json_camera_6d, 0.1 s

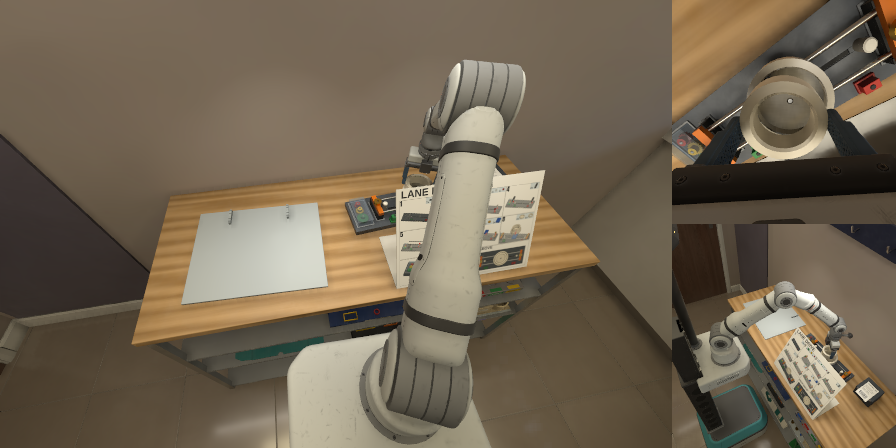R 277 -138 924, 0 62 78, 97 21 -16, 88. Base. Head -9 52. Camera 763, 0 -62 -78
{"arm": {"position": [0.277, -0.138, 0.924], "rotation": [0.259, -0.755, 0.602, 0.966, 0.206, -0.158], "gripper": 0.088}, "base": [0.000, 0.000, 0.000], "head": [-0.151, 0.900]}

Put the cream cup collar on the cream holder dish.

{"arm": {"position": [0.286, -0.137, 0.929], "rotation": [0.260, -0.756, 0.600, 0.966, 0.205, -0.161], "gripper": 0.078}, "base": [0.000, 0.000, 0.000], "head": [-0.154, 0.899]}
